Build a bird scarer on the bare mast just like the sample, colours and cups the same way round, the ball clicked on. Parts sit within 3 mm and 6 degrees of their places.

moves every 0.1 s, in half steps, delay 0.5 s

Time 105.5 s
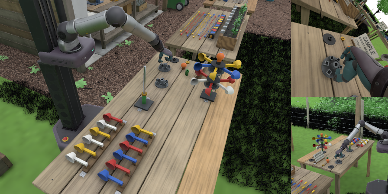C541 R543693566500600500592500539024t516520606i516574608m506544574r490540566l478539560e467589503

hold
R496508500
R496520502
R496532502
R498536502t501505500i501494500
R498532500t501511500i501488500
R498524500i501488500
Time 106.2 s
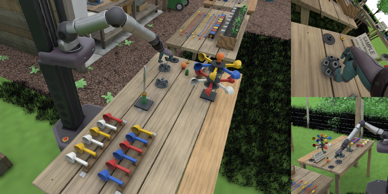C541 R543693565500600500592500539024t516520606i516574608m506544574r490540566l478539560e466589502

R498512498t501508500i501495500
Rt500501500
Rt500497499i501496498m500500499r500500499l501500499
Rt499499498i501492496m500500497r500500497l501500497
Rt500503498i501491496
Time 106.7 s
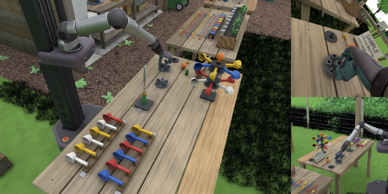C541 R543699566500600500592500539013t517527606i517566608m506544574r490540566l478539560e468592504

Rt500505498m500500497r500500497l501500497
R496486498t501508498i502490497m500500497r500500497l501500497
R496470496500502500500m500500497r500500497
R495448484500510500500t500506497i502489495m500500497r500500497l500500498
R489426469500520498500m500500497r500500497l500500498
